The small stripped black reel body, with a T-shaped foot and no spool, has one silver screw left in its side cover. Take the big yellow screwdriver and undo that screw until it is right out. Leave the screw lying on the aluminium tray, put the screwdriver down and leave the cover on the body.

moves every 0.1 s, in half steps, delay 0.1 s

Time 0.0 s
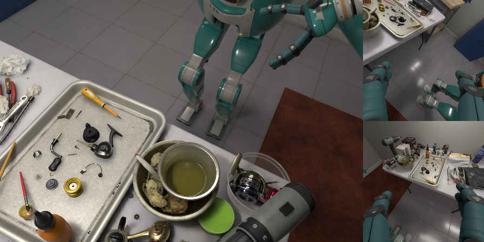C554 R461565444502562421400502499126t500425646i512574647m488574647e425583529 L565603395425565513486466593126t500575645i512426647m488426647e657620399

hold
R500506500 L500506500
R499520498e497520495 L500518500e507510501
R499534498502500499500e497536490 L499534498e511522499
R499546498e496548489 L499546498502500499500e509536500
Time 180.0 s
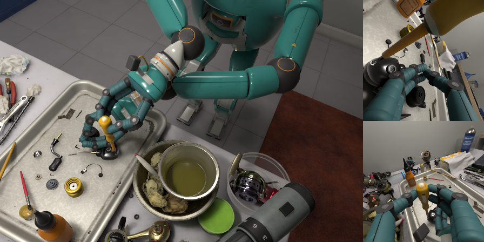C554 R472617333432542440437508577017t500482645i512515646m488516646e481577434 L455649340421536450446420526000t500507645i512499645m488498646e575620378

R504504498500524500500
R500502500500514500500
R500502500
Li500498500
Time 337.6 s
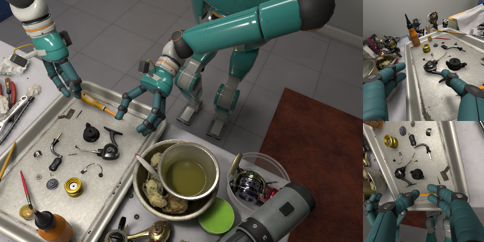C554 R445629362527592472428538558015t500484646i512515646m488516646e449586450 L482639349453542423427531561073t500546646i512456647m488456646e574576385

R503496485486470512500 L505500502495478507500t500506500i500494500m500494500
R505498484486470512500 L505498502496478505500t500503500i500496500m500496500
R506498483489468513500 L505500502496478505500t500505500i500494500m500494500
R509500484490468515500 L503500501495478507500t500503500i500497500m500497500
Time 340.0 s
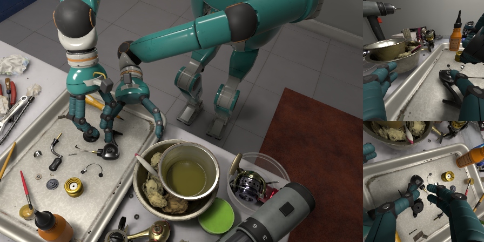C554 R463633340511589455437472428014t500484645i512514646m488515646e459589440 L483646344512525404402517492108t500564646i512438647m488438647e544600401

R532516480492472518500
R528516480492472518500
R527524483493478516500
R523528487494486510500
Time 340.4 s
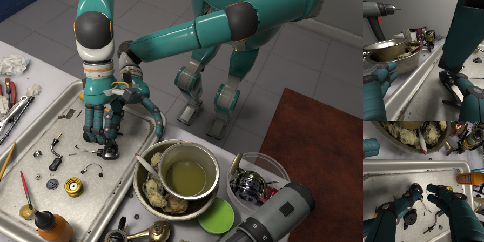C554 R470636335508587452459459419014t500484645i512514646m488515646e463591438 L483646344512525404402517492108t500564646i512438647m488438647e544599401

R516524491
R507516496
R504508498500500500500
R500502500
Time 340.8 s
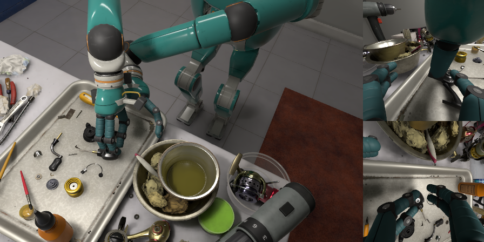C554 R474641333507586450466455417014t500484645i512514646m488515646e464593437 L483646344512525404402517492108t500564646i512438647m488438647e544599401

hold
hold
R501506502504492498500 L499506498
R502514504507486496500 L501512497
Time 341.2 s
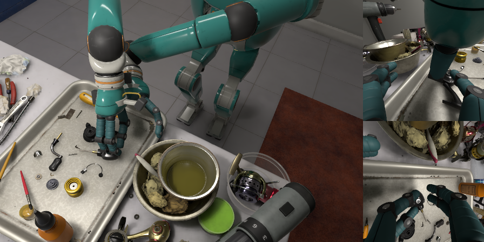C554 R474641333508586450467455417014t500484645i512514646m488515646e464593437 L483646344512524404402517492108t500564646i512438647m488438647e544599401

R503516501505490497500 L502514499
R502512499 L500512500
R500508500 L500508500
R498508501 L500506500
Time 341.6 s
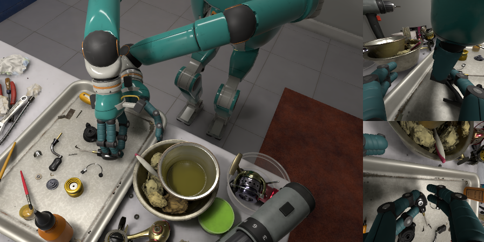C554 R474644333512588454471458414014t500484645i512514646m488515646e465596435 L483648343512524404402517492108t500564646i512438647m488438647e544601401

L500504500
hold
hold
L500504500
L500508500
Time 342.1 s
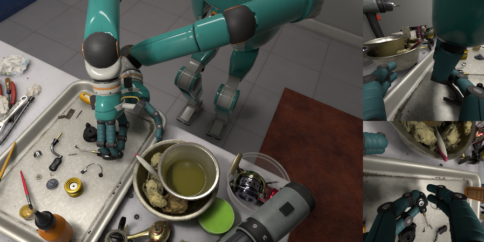C554 R474645333512588453471458414014t500484645i512514646m488515646e465596435 L483649343512524404402517492108t500564646i512438647m488438647e543602401

hold
L500506500
hold
Lt500500499
hold
L500506500
L500508500
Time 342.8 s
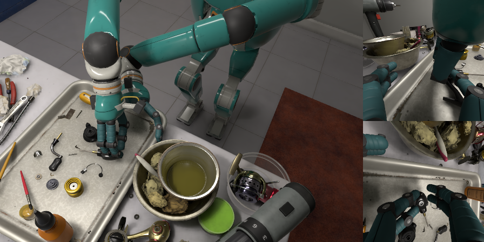C554 R474645333512588453471458414014t500484645i512514646m488515646e465596435 L483649343512524404402516492108t500563645i512438647m488438647e543602401

hold
L501508502501500497500
hold
hold
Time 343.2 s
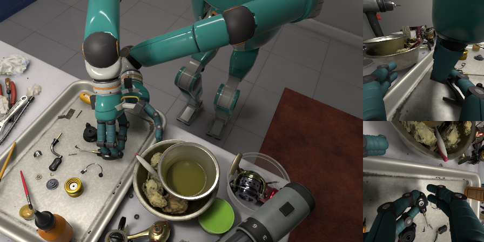C554 R474645333512588453471458414014t500484645i512514646m488515646e465596435 L483649343512524404402515491108t500563645i512438647m488438647e543602401

R501504497 L502506499t500500501
R503510496
R502510499
R500508500
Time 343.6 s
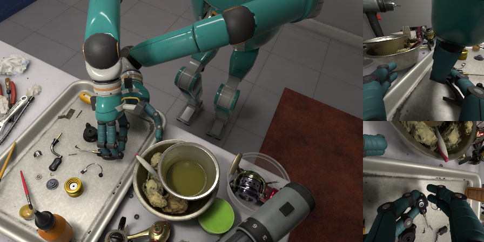C554 R474646333512588453471458414014t500484645i512514646m488515646e465597435 L483649343512524404402515491108t500563646i512438647m488438647e543602401

R498506501
R500506500
hold
hold
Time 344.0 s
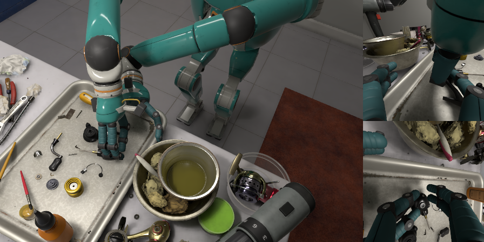C554 R474647333512588453471458414014t500484645i512514646m488515646e465597435 L483649343512524404402515492108t500563646i512438647m488438647e543602401

hold
R499504498
hold
R500504500
Lt500500499
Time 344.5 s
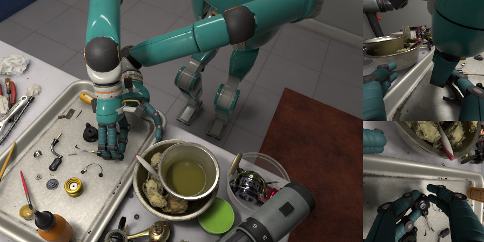C554 R474648333512588453471458414014t500484645i512514646m488515646e465598435 L483649343512524404402515492108t500563646i512438647m488438647e543602401

hold
hold
R499502498
R499504498
Rt500501501
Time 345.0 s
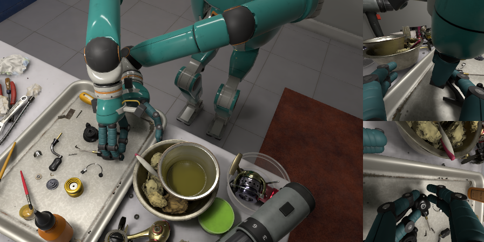C554 R474648333512588453471458414014t500484645i512514646m488515646e465598435 L483649343512524404402516491108t500564645i512438647m488438647e543602401

R500502500 Lt500499501
hold
hold
R499502498
R499504498
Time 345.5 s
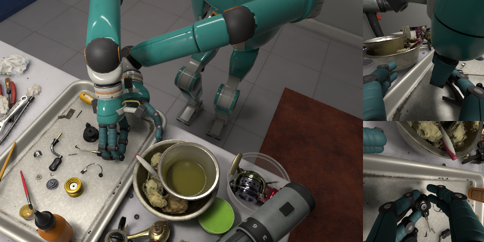C554 R475649333512588453471458414013t500484646i512514646m488515646e465598435 L483649343512524404402516491108t500563646i512438647m488438647e543602401

hold
hold
R500502500
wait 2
R499502498
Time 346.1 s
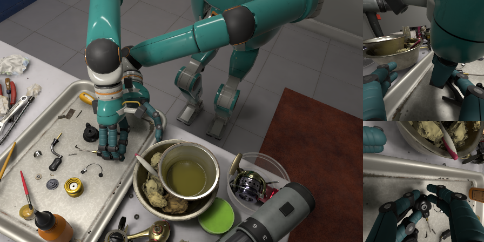C554 R475649333512588453471458414013t500485646i512514646m488515646e465598435 L483649343512524404402516491108t500563646i512438647m488438647e543602401

R499504498
hold
Rt500499499
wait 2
Rm500500501
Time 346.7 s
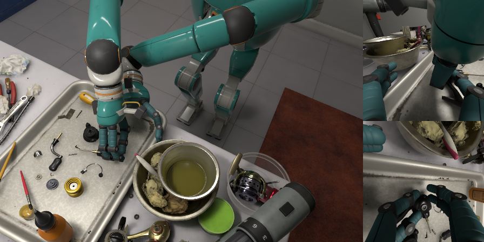C554 R475649333512588453471458414014t500484645i512514646m488515646e465598435 L483649343512524404402516491108t500563646i512438647m488438647e543602401

hold
R500502500t500503499i500497499m500498499
R500504500i500498499
Rm500498499
hold
R497502499t500501500
Ri500499500
R499498498t500502499m500497499
R496492497t500503499i500498500
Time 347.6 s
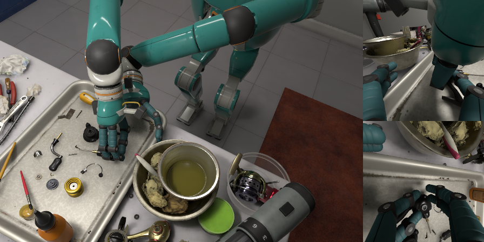C554 R474650333512588453471458414012t500485645i512512645m488515646e465598435 L483649343512524404402516491108t500563646i512438647m488438647e543602401

R496486497m500496499
R499484498
R499488498t500503499i500499500 Lt500499500
Rt500503499i500498499m500498499
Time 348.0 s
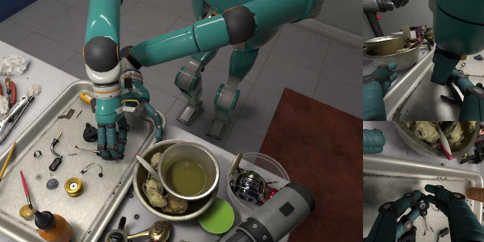C554 R474647333512588453471458414007t500487644i512511645m488512645e465598435 L483649343512524404402515491108t500563646i512438647m488438647e543602401

Rt500503499
Rt500500502i500500501m500499502
Rt500498501i500501501m500502501
Rt500505498i500495499m500496499
Rt500501500i500499500m500499500
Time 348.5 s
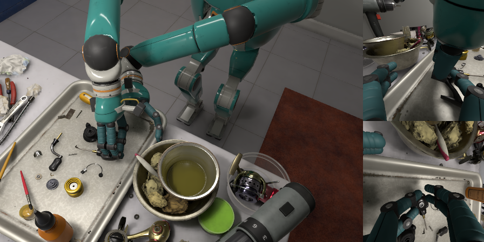C554 R474646333512588453471458414005t500489644i512510646m488511646e466597435 L483649343512524404402516491108t500563645i512438647m488438647e543602401

Rt500506498i500496498m500495498
Rt500497502i500503501m500501501
Rt500501500i500499500m500499500
Rt500496502i500504502m500504502
Rt500501500i500499500m500499500
Rt500498501i500502501m500501501
R500502500
R500506500t500498501
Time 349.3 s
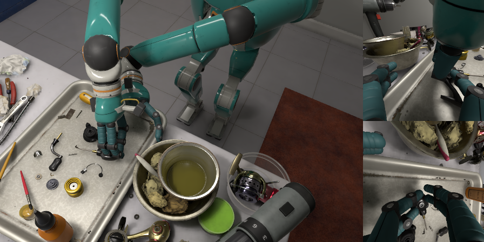C554 R474646333512588453471458414001t500491644i512509646m488509646e466597435 L483649343512524404402516491108t500563645i512438647m488438647e543602401

R500508500
R499508498
R497506499
hold
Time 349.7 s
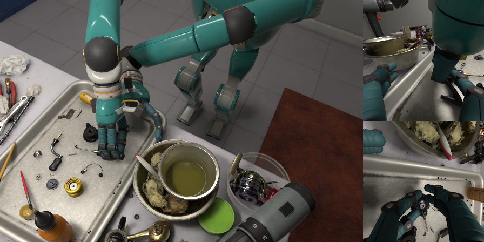C554 R474648333512588453471458414004t500489645i512510646m488510647e466598435 L483649343512524404402516491108t500563645i512438647m488438647e543602401

hold
hold
hold
Rt500503501i500496500m500496500
Rt500504500m500495500
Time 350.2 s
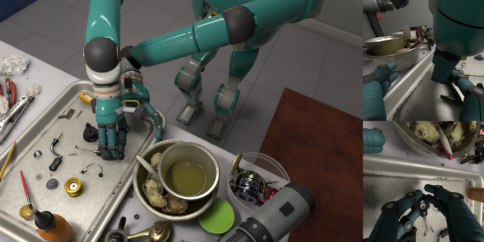C554 R474648333512588453471458414003t500490645i512510646m488510647e465598435 L483649343512524404402516491108t500563645i512438647m488438647e543602401

Rt500504500i500495500m500500499
R499504498t500502498i500499499m500497498
Rt500504498i500498499m500495498
Rt500503498
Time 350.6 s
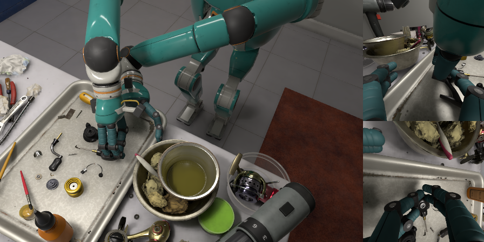C554 R474648333512588453471458414000t500493645i512505646m488509646e466598435 L483649343512524404402516491108t500563645i512438647m488438647e543602401

Rt500504499i500498499m500494499
hold
Rm500495498
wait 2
R500502500m500495498
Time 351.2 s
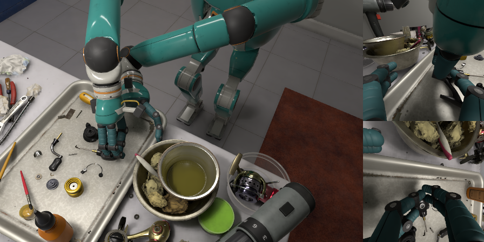C554 R474648333512588453471458414000t500495644i512505646m488507646e466598435 L483649343512524404402516491108t500563645i512438647m488438647e543602401

R500500500i500498499
hold
R500498500
R500496500
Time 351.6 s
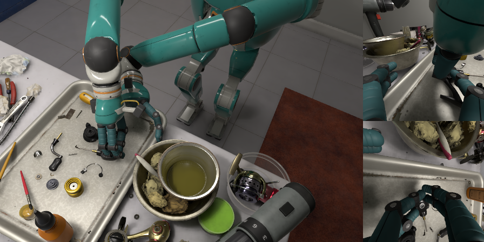C554 R474648333512588453471458414000t500496644i512505645m488507646e466598434 L483649343512524404402516491108t500563645i512438647m488438647e543602401

R500496500
R500494500
R500492500t500503498i500497499m500497499
R500492500t500504498m500496499
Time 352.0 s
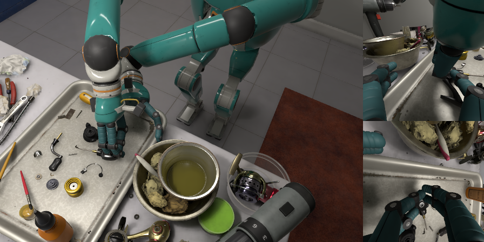C554 R474646333512588453471458414000t500495644i512505645m488505646e466597435 L483649343512524404402516491107t500563645i512438647m488438647e543602401

R499492498t500505498i500496499
R499490498i500495498m500495498
R502488499t500506497m500495498
Rt500505498i500496498m500496498
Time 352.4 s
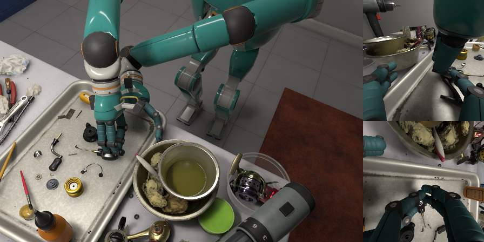C554 R474644333512588453471458414000t500496644i512504645m488504646e466597435 L483649343512524404402516491107t500563645i512438647m488438647e543602401

Rt500501500i500499500m500499500
Rt500500501
Rt500501500
hold
R500504500t500499500i500501500m500501500
R500508500t500494500i500505500m500505500
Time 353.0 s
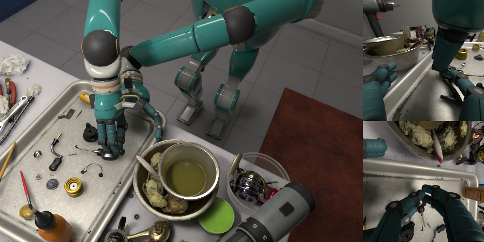C554 R474644333512588453471458414000t500495645i512505646m488505646e466596435 L483649343512524404402516491107t500563645i512438647m488438647e543602401

R497512499t500492500i500507500m500508500
R499512498t500493500i500507500
R500510500i500504501
R500508500 Lt500500501
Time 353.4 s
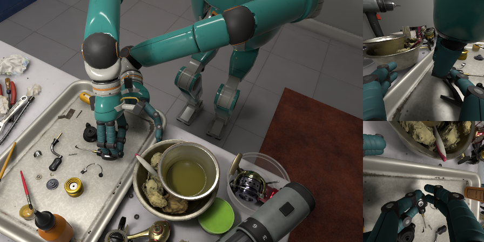C554 R474645333512588453471458414006t500488645i512510646m488511646e466597435 L483649343512524404402516491107t500563645i512438647m488438647e543602401

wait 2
Lt500501500
hold
Lt500501499
R498504496t500503499i500497499m500498499
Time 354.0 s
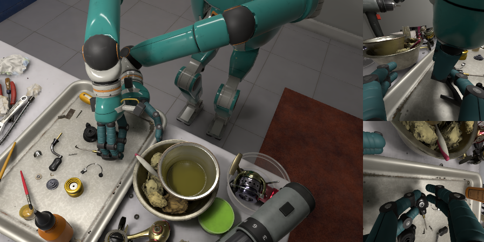C554 R474646333512588453471458414009t500487645i512512647m488513646e466597435 L483649343512524404402516492107t500563646i512438647m488438647e543602401

R498508496t500502501i500498500m500498501
R501508497t500503499i500496499m500497499
R499506498t500507497i500493498m500494498
R499506498t500499500i500501500m500499500
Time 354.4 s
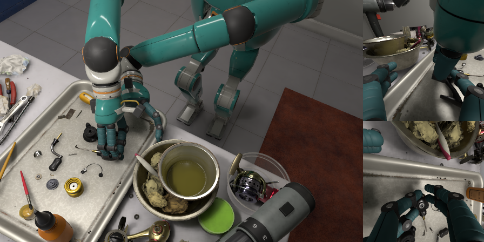C554 R474647332512588453471458414004t500490645i512509646m488510646e466598434 L483649343512524404402516491108t500563645i512438647m488438647e543602401

R499506498t500497502m500501501
Rm500503501
Rt500496503
Rt500495502m500501500
Rt500495502
